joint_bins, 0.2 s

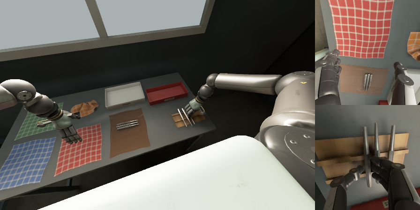R joints 76 69 -105 96 -57 2 26, 451 -393 858, 0 20 -98, 1 98 20, 19, tips 0 -19 145, 23 18 147, 0 17 147, -23 17 146. L joints 109 54 -126 106 -67 5 -41, 498 339 986, 1 0 -100, 100 0 1, 126, tips 0 76 145, 23 -74 147, 0 -74 147, -23 -74 147. Torso joints 832. Base. Head -18 54. Camera 125 -23 1549, 56 -18 -81, -31 -95 0

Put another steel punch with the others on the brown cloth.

127 127 128 126 130 128 127 37 128 128 128 128 128 128 128 128 128 128 128 128 128 128 128 128 128 128 128 255 128 128 128 128 128 128 128 128 128 128 128 128 128 128 128 128 128 128
